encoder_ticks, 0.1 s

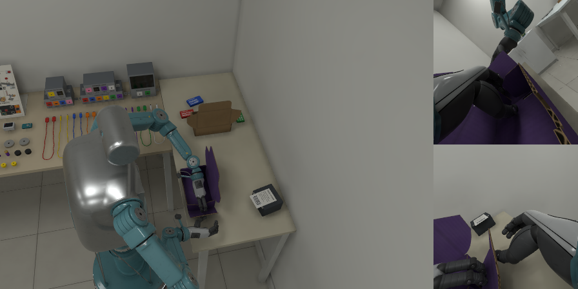R joints 46 56 -105 128 134 82 5, 406 -184 879, 71 59 -38, 64 -77 0, 42, tips 14 19 124, 21 76 125, 4 76 125. L joints 69 23 -101 85 -42 21 94, 407 -75 828, 2 -44 -90, 9 90 -44, 41, tips 16 -21 123, 21 -77 126, 4 -77 125. Torso joints 316. Base. Camera 60 -867 2387, 28 56 -78, 92 -38 6
2568,2683,855,3502,3576,2981,2108,42,14,19,124,21,76,125,4,76,125,2838,2307,895,3016,1570,2283,3115,41,16,-21,123,21,-77,126,4,-77,125,316,0,0,2048

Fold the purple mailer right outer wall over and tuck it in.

2586,2665,843,3511,3589,3001,2097,45,16,17,124,21,75,125,4,76,125,2824,2305,902,3004,1569,2289,3101,57,14,-5,124,21,-77,125,4,-77,125,315,0,0,2048
